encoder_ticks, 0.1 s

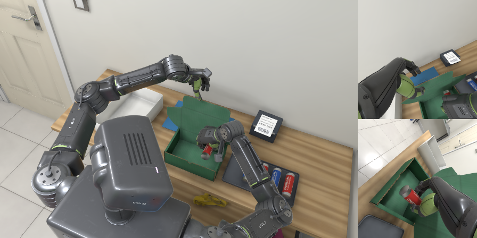R joints 54 28 -52 92 66 -74 -46, 531 -71 123, 31 -11 -95, 3 99 -11, 29, tips 15 25 124, 24 69 126, 6 68 125, -10 43 56, -22 42 51. L joints 91 20 -70 82 60 -78 64, 606 4 339, 5 -26 -96, -100 2 -5, 39, tips 15 -20 124, 24 -74 125, 6 -74 125, -10 -40 66, -21 -39 59. Torso joints 448. Base. Camera -195 -221 1114, 62 24 -75, 39 -92 2
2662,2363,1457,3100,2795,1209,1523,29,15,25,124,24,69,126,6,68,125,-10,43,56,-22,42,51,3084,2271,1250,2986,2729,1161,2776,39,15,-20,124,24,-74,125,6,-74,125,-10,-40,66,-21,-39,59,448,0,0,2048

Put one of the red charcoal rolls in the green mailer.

2652,2360,1454,3090,2789,1222,1513,14,16,40,121,23,60,124,6,62,123,-10,43,55,-21,41,52,3084,2271,1250,2985,2729,1161,2776,39,15,-20,125,24,-73,125,6,-73,125,-10,-40,66,-21,-39,59,448,0,0,2048
